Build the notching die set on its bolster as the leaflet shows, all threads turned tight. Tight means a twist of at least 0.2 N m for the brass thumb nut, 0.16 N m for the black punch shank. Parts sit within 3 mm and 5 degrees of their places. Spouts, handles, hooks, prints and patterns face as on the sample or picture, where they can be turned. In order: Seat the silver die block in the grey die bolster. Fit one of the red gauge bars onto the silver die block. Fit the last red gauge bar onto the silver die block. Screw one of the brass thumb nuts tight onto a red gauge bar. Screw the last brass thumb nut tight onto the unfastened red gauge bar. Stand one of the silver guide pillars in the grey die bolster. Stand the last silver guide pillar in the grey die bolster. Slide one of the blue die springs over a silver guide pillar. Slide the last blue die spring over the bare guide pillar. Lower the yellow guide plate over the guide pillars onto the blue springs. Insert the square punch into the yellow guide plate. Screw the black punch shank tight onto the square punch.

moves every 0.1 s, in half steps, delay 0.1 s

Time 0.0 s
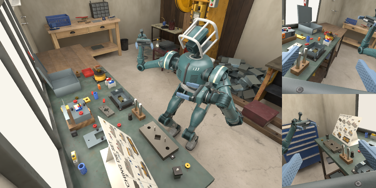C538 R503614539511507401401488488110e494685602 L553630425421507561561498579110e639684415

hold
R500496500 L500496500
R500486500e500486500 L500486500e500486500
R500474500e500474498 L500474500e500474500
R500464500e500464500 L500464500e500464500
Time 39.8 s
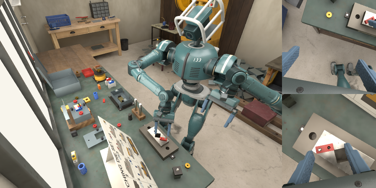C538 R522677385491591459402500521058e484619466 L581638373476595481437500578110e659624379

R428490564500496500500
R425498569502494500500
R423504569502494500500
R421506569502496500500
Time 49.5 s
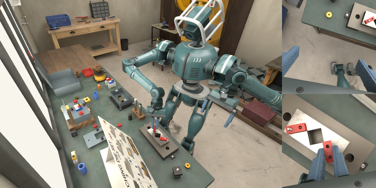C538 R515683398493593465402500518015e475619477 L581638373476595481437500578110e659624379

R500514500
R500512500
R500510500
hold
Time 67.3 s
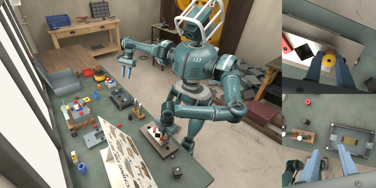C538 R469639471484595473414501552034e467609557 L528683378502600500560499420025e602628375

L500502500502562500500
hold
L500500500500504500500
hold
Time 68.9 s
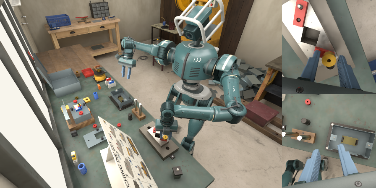C538 R468639471484595473414501552034e467609557 L528683378502600500600498501034e602630375

L500500500498392500500
L500500500498394498500
L500500500498394498500e499518504
L500500500498392500500
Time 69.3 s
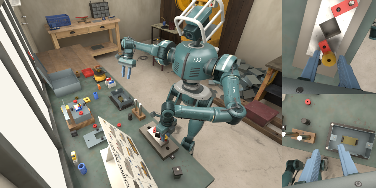C538 R469639471484595473414501552034e467609557 L528683378502600500568499574034e602631375

L500500500498392500500
L500500500498392498500
L500500500498392498500
L500500500498394500500
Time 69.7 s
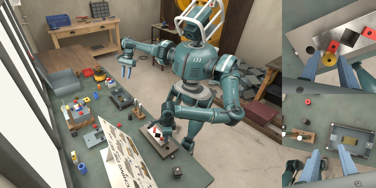C538 R469639471484595473414501552034e467609557 L528683378502600500492500600034e601635376

L500500500498394500500
L500500500498392500500
L500500500498392498500
L500500500498392498500
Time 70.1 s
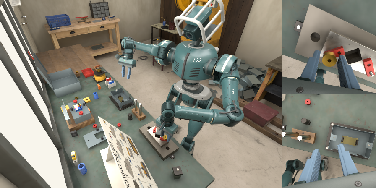C538 R469639471484595473414501552034e467609557 L528683378502600500422501563034e601637377

L500500500498392500500
L500500500498392500500
L500502500500392498500
L500500500498392498500
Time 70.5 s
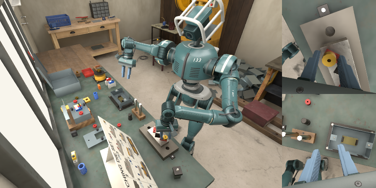C538 R469639471484595473414501552034e467609557 L528683378502600500401502486034e601640377

L500500500498394500500
L500500500498394500500
L500500500500400498500
L498500500500438500500
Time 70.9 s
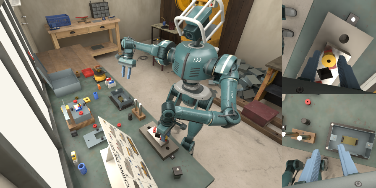C538 R469639471484595473414501552034e467609557 L528683378502600500443501418034e601643379

L500500500500478500500
hold
hold
L500500500500508500466
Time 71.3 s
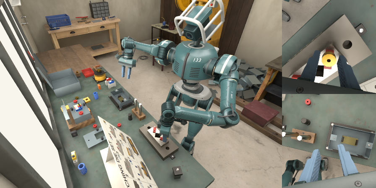C538 R469639471484595473414501552034e467609557 L528683378502600500468501405034e600644379

L500500500500522500500
L500500500500556500500
L500500500500590500500
L500500500502604502500
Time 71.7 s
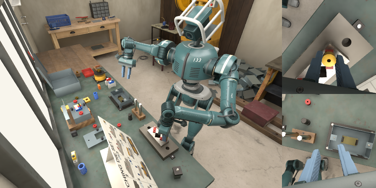C538 R469639471484595473414501552034e467609557 L528683378502600500448501414025e600643379

L500500500502608502500
L500500500502608500500
L500500500502606500500
L500500500502608500500
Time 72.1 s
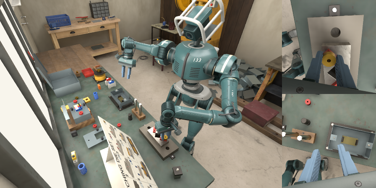C538 R469639471484595473414501552034e467609557 L528683378502600500402502478025e601639377

L500500500502608500500
L500500500502608502500
L500500500502608502500
L500500500502608500500
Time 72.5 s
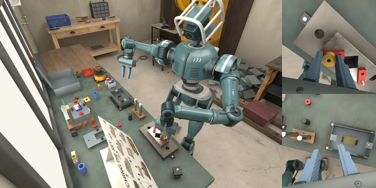C538 R469639471484595473414501552034e467609557 L528683378502600500417502556025e601637377

L500500500502608500500
L500500500504608499500
L500500500504608501500
L500500500504606501500
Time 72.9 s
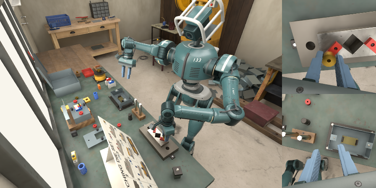C538 R469639471484595473414501552034e467609557 L528683378502600500485501599025e601634376

L502500500502606502500
L502500500502608500500
L502500500502608500500
L500500500504608499500
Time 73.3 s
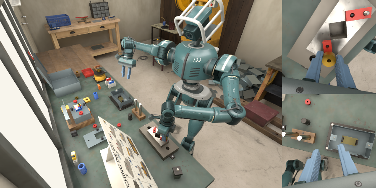C538 R468639471484595473414501552034e467609557 L528683378501600499561500579025e602632375

L500500500504608499500
L502500500502608500500
L502500500502608500500
L502502500502608500500
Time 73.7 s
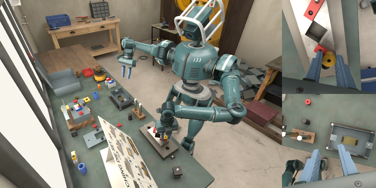C538 R468639471484595473414501552034e467609557 L528683378501600500600499509025e602630375

L500502500502608500500
L500502500502608500500
L500502500502608500500
L500502500502606500500
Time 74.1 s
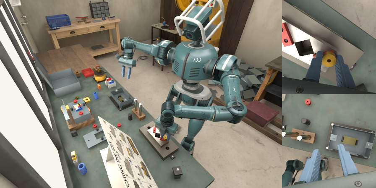C538 R469639471484595473414501552034e467609557 L528683378502600500574499433025e602629375

L500502500502600500500
L500502500502564500500
hold
hold
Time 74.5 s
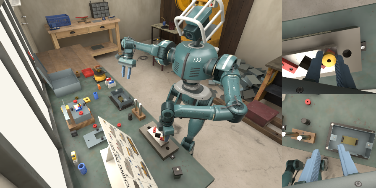C538 R469639471484595473414501552034e467609557 L528683378502600499516499401025e601627375

L500500500502500500500
hold
hold
L500500500500492500510
L500500500500478500500
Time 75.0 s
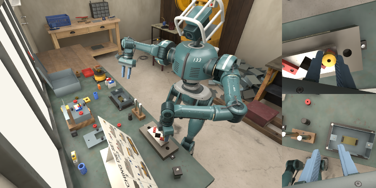C538 R469639471484595473414501552034e467609557 L528683378502600500516499401025e601627375

L500500500500444500500
L500500500500410500500
L500500500498396500500
L500500500498392498500
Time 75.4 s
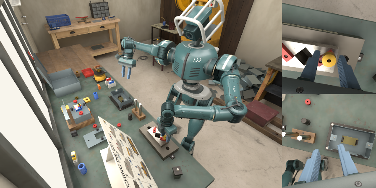C538 R469639471484595473414501552034e467609557 L528683378502600500561499421035e602628375

L500500500498392498500
L500500500498392500500
L500500500498394500500
L500500500498392500500
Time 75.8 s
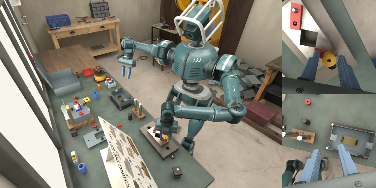C538 R469639471484595473414501552034e467609557 L528683378502600500600498491035e601629375

L500500500498392500500
L500500500498394498500
L500500500498392498500
L500500500498392500500
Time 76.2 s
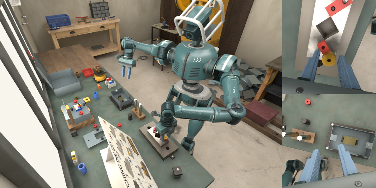C538 R469639471484595473414501552034e467609557 L528683378502600500575498566035e602631375

L500500500498392500500
L500500500498392500500
L500500500498394500500
L500500500498392498500
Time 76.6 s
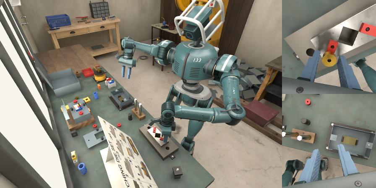C538 R469639471484595473414501552034e467609557 L528683378502600500502500600035e602633375

L500500500498392498500
L498500500498392500500
L500500500498394500500
L500500502498392498500e499520506
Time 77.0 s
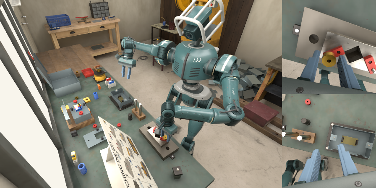C538 R469639471484595473414501552034e467609557 L528683378502600500428501570035e601635376

L500500500498392498500
L500500500500394500500
L500500500498392500500
L500500500498392498500
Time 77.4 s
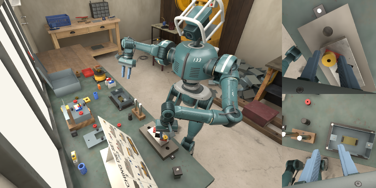C538 R468639471484595473414501552034e467609557 L528683378502600500400502496035e601639377

L500500500498392498500
L500500500498392500500
L500500500498394500500
L500500500498400498500
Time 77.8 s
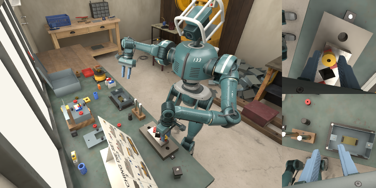C538 R469639471484595473414501552034e467609557 L528683378502600500435501424035e601642378

L500500500500438500500
L500500500500478500500
hold
L500500500
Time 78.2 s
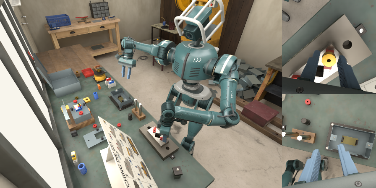C538 R469639471484595473414501552034e467609557 L528683378502600500468501405035e600644379

L500500500500502500465
L500500500500508500500
L500500500500522500500
L500500500502556500500
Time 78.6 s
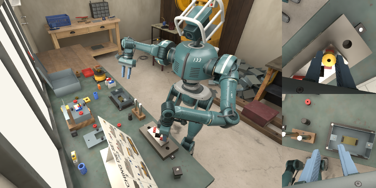C538 R469639471484595473414501552034e467609557 L528683378502600500464501407024e600643379

L500500500502590502500
L500500500502604502500
L500500500502608500500
L500500500502608500500
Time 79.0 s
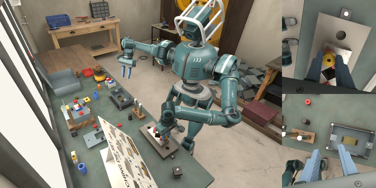C538 R469639471484595473414501552034e467609557 L528683378502600500414501450023e601641378

L500502500502608500500
L500502500502608500500
L500502500504606499500
L500502500504608499500
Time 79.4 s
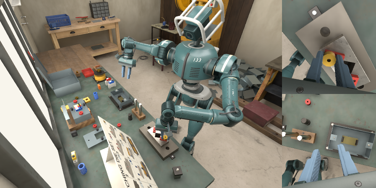C538 R469639471484595473414501552034e467609557 L528683378502600499404502529023e601638377

L500502500502608500500
L500502500502608500500
L500502500504608499500
L500502500504608499500
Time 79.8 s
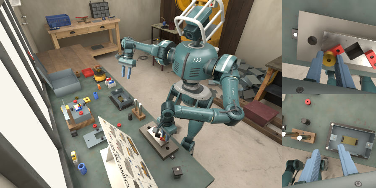C538 R469639471484595473414501552034e467609557 L528683378502600499456501590023e601635376

L500502500502608502500
L500502500504608501500
L500502500504608499500
L500502500504608499500
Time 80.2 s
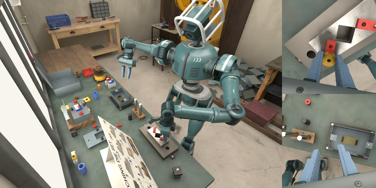C538 R469639471484595473414501552034e467609557 L528683378502600499535500593023e601633376

L500502500504608499500
L500502500504606499500
L500502500504606499500
L500502500504608499500
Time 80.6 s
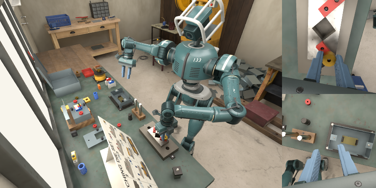C538 R469639471484595473414501552034e467609557 L528683378502600499592499538023e602631375

L500502500504608499500
L500502500504608499500
L500502500504608499500
L502502500502608500500
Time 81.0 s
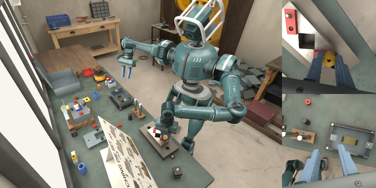C538 R469639471484595473414501552034e467609557 L528683378502600500591498458023e602629375

L500502500502608500500
L500502500502606500500
L500502500502600500500
L500502500502564500500
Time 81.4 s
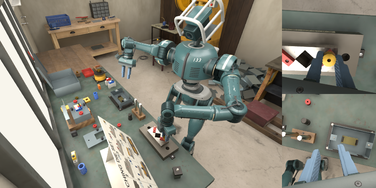C538 R469639471484595473414501552034e467609557 L528683378502600499532499405023e601628375

L500502500502522500500
hold
hold
L500502500502492500511
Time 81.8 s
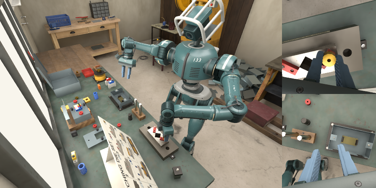C538 R469639471484595473414501552034e467609557 L528683378502600499514499401023e601627375

L500502500502478500500
L500500500500442500500
L500498500498410500500
L500498500498396500500
